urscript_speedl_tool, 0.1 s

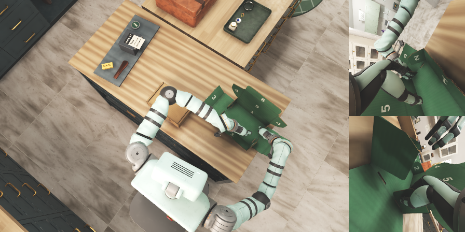R 442 1416 310, 17 91 37, -72 -14 68, 0, tips 13 35 104, 15 44 106, 3 45 106. L 302 1320 302, 23 90 37, -87 2 50, 69, tips 13 1 105, 17 -81 106, 4 -81 105. Base. Camera 1444, -4 96 28, 100 4 0

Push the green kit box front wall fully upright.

speedl(in_tool([0.000, 0.000, 0.000, 0.00, 0.00, 0.00]), a=5) # right
rq_move(255) # right
set_thumb([-0.016, -0.014, 0.007]) # right
set_index([0.000, 0.000, 0.000]) # right
set_middle([0.000, 0.000, 0.000]) # right
speedl(in_tool([0.209, 0.019, -0.089, -0.13, 0.00, -0.30]), a=5) # left
rq_move(36) # left
set_thumb([0.000, 0.000, 0.000]) # left
set_index([0.000, 0.000, 0.000]) # left
set_middle([0.000, 0.000, 0.000]) # left
set_base([0.000, 0.000, 0.00])
